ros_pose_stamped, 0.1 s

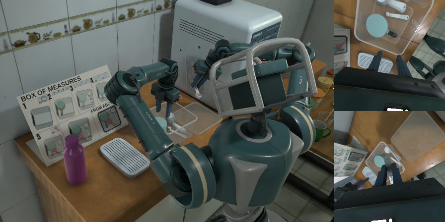R 496 -158 249, 32 27 -91, -31 -88 -37, 15. L 460 29 189, 1 2 -100, -94 -34 -1, 40. Base. Camera -400 607 956, 66 -46 -59, -53 -85 6
right_pose: {position: {x: 0.4955, y: -0.1578, z: 0.2494}, orientation: {x: -0.960, y: 0.183, z: -0.136, w: 0.165}}
right_gripper: {position: 0.0155}
left_pose: {position: {x: 0.4604, y: 0.0287, z: 0.1893}, orientation: {x: -0.817, y: 0.576, z: 0.004, w: 0.012}}
left_gripper: {position: 0.0405}
base: {forward: 0.0000, left: 0.0000, turn_left: 0.000}

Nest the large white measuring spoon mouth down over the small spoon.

right_pose: {position: {x: 0.4950, y: -0.1557, z: 0.2503}, orientation: {x: -0.959, y: 0.177, z: -0.145, w: 0.169}}
right_gripper: {position: 0.0083}
left_pose: {position: {x: 0.4606, y: 0.0288, z: 0.1903}, orientation: {x: -0.820, y: 0.573, z: 0.006, w: 0.002}}
left_gripper: {position: 0.0445}
base: {forward: 0.0000, left: 0.0001, turn_left: 0.000}
